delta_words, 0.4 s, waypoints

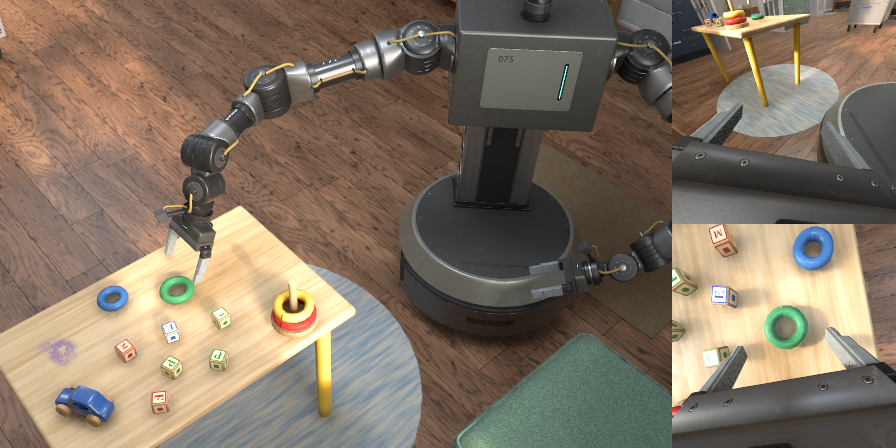R -364 1352 1259, -31 91 -27, -66 0 75, 110. L 495 1480 1315, -94 33 7, 18 31 93, 110. Camera 1896, 0 70 72, 100 0 0

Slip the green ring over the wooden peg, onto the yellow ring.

R down 8 tipaway 0 L down 8 tipaway 0
